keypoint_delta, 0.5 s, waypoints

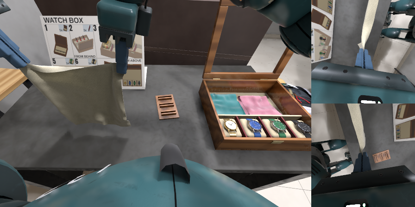R -72 160 247, -20 98 1, 1 0 100, 2. L -287 149 251, 22 98 0, 0 0 -100, 2. Base. Head 6 49. Camera 431, 0 75 66, 100 0 0

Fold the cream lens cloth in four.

R511504524490497504490497495 L499504523509498504509498495 B500500500 E500500
